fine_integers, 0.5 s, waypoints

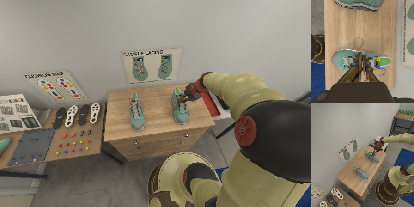R 483 -60 1089, 29 26 -92, 95 4 31, 2. Camera 43 187 1728, 57 -9 -82, -16 -99 0
48319,-6047,108909,20616,22400,6043,176

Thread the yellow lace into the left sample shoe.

48323,-6067,108920,20625,22388,6032,0
